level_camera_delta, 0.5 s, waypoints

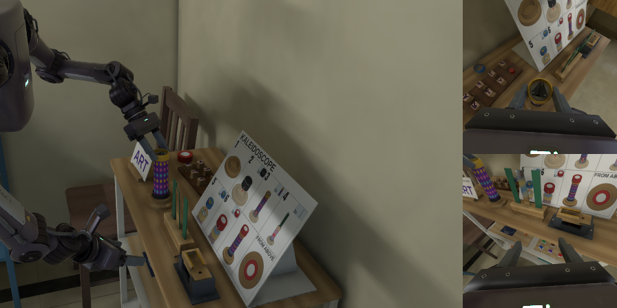R -200 725 917, 51 57 64, 78 0 -63, 76. L -175 648 1301, 56 76 -32, -50 0 -86, 50. Base. Camera 818, 3 44 90, 100 -6 0

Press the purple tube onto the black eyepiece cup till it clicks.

R501501500499500501500 L500510501500500501489 B500499500
